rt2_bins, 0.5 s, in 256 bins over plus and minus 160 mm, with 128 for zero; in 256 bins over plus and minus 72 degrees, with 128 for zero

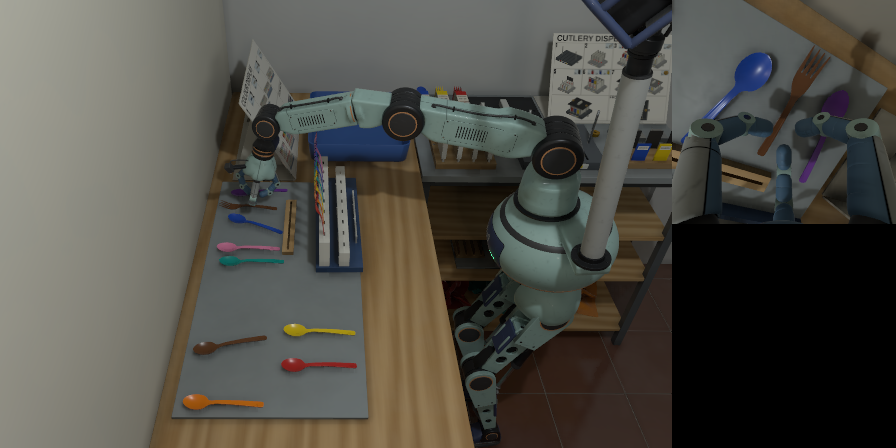R 744 -112 895, 21 0 -98, -6 -100 -1, 28, tips 0 -22 132, 19 11 132, -19 11 133. Base. Camera 531 1266 1973, -1 -76 -65, -100 0 2

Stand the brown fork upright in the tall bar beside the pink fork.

0 127 126 110 128 128 128 206 128 128 128 128 128 128 128 128 128 128 128 128
